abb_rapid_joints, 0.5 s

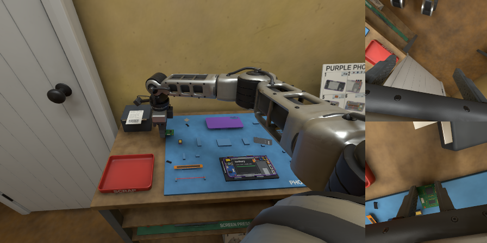R joints 77 38 -87 72 -98 82 -22, 538 -250 42, 0 0 -100, 83 -56 0, 33. L joints 115 47 -80 124 -59 102 -97, 300 150 305, 0 0 -100, 0 100 0, 110. Torso joints 413. Base. Head -35 39. Camera 110 -49 477, 63 -44 -64, -57 -82 0
T_ROB_R: MoveAbsJ [77.3,38.4,-87.4,71.9,-98.0,81.9,-22.0], vmax, fine, tool0;
T_ROB_R: g_MoveTo 33.3;
T_ROB_L: MoveAbsJ [114.9,46.5,-80.1,124.2,-59.5,102.4,-97.4], vmax, fine, tool0;
T_ROB_L: g_MoveTo 110.0;
Set_torso [413.3];
Set_base [0.0,0.0,0.0];
Set_head [-35.0,39.5];

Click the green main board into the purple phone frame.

T_ROB_R: MoveAbsJ [77.0,50.4,-85.1,84.6,-98.0,84.1,12.5], vmax, fine, tool0;
T_ROB_R: g_MoveTo 30.3;
Set_head [-34.9,39.5];
